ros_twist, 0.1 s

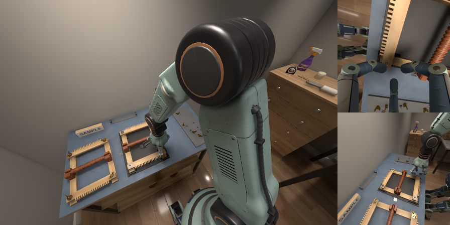R 343 95 85, 0 1 -100, 97 -26 0, 32, tips 0 -24 132, 21 12 132, -20 12 132. Base. Camera 44 177 710, 61 -28 -74, -42 -91 0

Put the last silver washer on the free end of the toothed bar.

twist: {linear: {x: 0.020, y: -0.214, z: 0.007}, angular: {x: 0.00, y: 0.02, z: 0.20}}
gripper: {position: 0.032}
thumb: {thumb_x: 0.000, thumb_y: 0.000, thumb_z: 0.000}
index: {index_x: 0.000, index_y: 0.000, index_z: 0.000}
middle: {middle_x: 0.000, middle_y: 0.000, middle_z: 0.000}
cmd_vel: {linear: {x: 0.000, y: 0.000}, angular: {z: 0.00}}
